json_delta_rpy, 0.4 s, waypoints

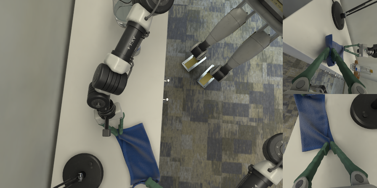R 844 -37 22, 22 50 -84, 92 -40 0, 3. L 875 205 46, 26 -80 -54, -26 -59 76, 4. Camera 741 -12 859, -9 -10 -99, -76 65 1

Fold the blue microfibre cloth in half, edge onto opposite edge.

{"right": {"position": {"x": -1.8, "y": -3.6, "z": 0.0}, "rotation": {"roll": 0.0, "pitch": 0.0, "yaw": 0.1}, "grip": 0.05}, "left": {"position": {"x": -0.1, "y": -0.1, "z": 0.1}, "grip": 0.02}}
